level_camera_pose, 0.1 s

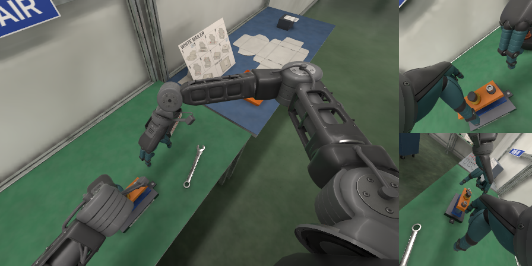R -145 540 270, 0 100 0, -69 0 -73, 66, tips 15 -1 125, 21 96 126, 4 64 114, -10 40 66. L -254 543 134, -2 100 1, 79 2 -62, 72, tips 15 12 123, 16 -106 124, 6 -44 74, -10 -40 66. Base. Camera 702, 0 83 55, 100 0 0
R464635317500600500431500427066t500500500i500500500m500500500r500500500 L436636284498600501579502438072t500500500i500500500m500500500r500500500 B500500500

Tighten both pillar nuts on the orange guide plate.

R464635317500600500431500427070t500488498i494510498m502479461 Lt500499500r500500499
